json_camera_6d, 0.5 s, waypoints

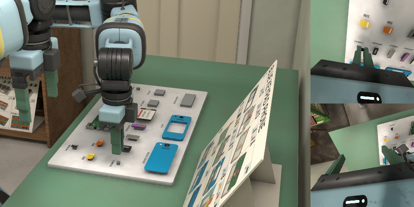R -229 -1 1022, -1 90 44, 25 -42 87, 110. L -87 102 1202, -1 90 44, 24 -42 87, 8. Base. Camera 1468, 1 -90 -44
{"right": {"position": [-0.229, -0.001, 1.022], "rotation": [-0.968, -0.121, 0.218, 0.249, -0.422, 0.872], "gripper": 0.110}, "left": {"position": [-0.087, 0.102, 1.202], "rotation": [-0.970, -0.117, 0.214, 0.243, -0.423, 0.873], "gripper": 0.008}, "base": [0.000, 0.000, 0.000]}

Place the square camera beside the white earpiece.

{"right": {"position": [-0.228, -0.001, 1.023], "rotation": [-0.968, -0.121, 0.218, 0.249, -0.421, 0.872], "gripper": 0.110}, "left": {"position": [-0.108, 0.015, 1.366], "rotation": [-0.970, -0.118, 0.213, 0.243, -0.422, 0.873], "gripper": 0.008}, "base": [0.000, 0.000, 0.000]}
